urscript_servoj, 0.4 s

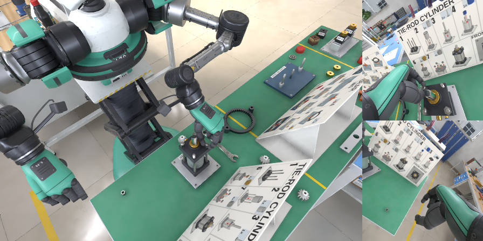R joints 123 97 -102 134 77 -71 34, 416 -320 214, -2 0 -100, 100 8 -2, 21, tips 15 21 124, 15 72 125, 6 43 74, -10 40 66, -21 39 59. L joints 85 31 -79 112 43 -94 96, 516 27 151, 5 -14 -99, -95 -32 -1, 1, tips 15 -35 124, 16 -59 126, 7 -43 73, -10 -40 65, -21 -39 58. Torso joints 235. Base. Camera 756 -223 733, -50 34 -80, 65 76 -8
servoj([2.1402, 1.7003, -1.7796, 2.3347, 1.3456, -1.2386, 0.5955]) # right
rq_move(198) # right
set_thumb([0.015, 0.021, 0.124]) # right
set_index([0.015, 0.072, 0.125]) # right
set_middle([0.006, 0.043, 0.074]) # right
set_ring([-0.010, 0.040, 0.066]) # right
set_little([-0.021, 0.039, 0.059]) # right
servoj([1.4817, 0.5458, -1.3730, 1.9467, 0.7534, -1.6416, 1.6725]) # left
rq_move(253) # left
set_thumb([0.015, -0.035, 0.124]) # left
set_index([0.016, -0.059, 0.126]) # left
set_middle([0.007, -0.043, 0.073]) # left
set_ring([-0.010, -0.040, 0.065]) # left
set_little([-0.021, -0.039, 0.058]) # left
set_torso([0.235])
set_base([0.000, 0.000, 0.0000])

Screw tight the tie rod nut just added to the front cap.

servoj([2.1406, 1.6998, -1.7795, 2.3323, 1.3469, -1.2380, 0.5936]) # right
servoj([1.4725, 0.7209, -1.3407, 1.9372, 1.0058, -1.1872, 0.9661]) # left
rq_move(254) # left
set_thumb([0.017, -0.049, 0.119]) # left
set_index([0.019, -0.044, 0.121]) # left
set_middle([0.007, -0.043, 0.069]) # left
set_ring([-0.010, -0.040, 0.060]) # left
set_little([-0.020, -0.041, 0.055]) # left
set_base([0.000, 0.000, 0.0002])
